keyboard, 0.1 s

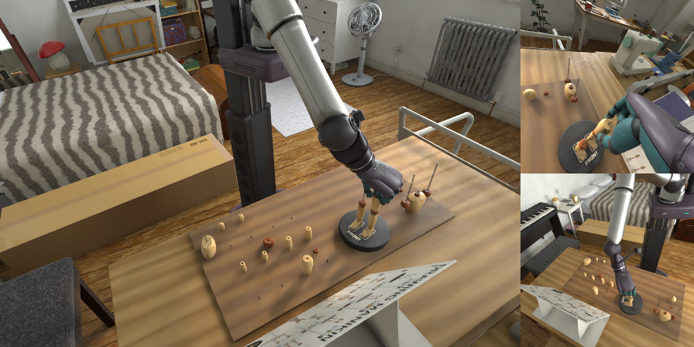R 251 548 538, 5 98 20, 92 3 -38, 14, tips 15 27 124, 15 66 125, 7 45 63, -10 43 56, -22 42 51. Base. Camera 721, -5 64 76, 100 8 0

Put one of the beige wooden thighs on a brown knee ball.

> z2 thumb -1 -2 0 index 0 2 -1
